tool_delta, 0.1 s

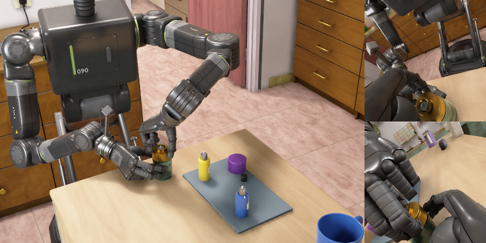R -94 802 1148, 93 35 14, 15 0 -99, 48, tips 15 12 124, 24 75 125, 6 75 124, -10 43 56, -22 42 51. L -90 758 1153, -1 100 -1, 78 0 -63, 46, tips 15 -15 124, 24 -76 125, 6 -76 125, -10 -43 56, -22 -42 51. Camera 841, -2 50 86, 100 4 0

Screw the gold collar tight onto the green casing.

R501500500500500500485t502512499i499495499m500495500r500500500l501500500 L501498501500500560485t501479497i499510499m500509498r500500501l500500500
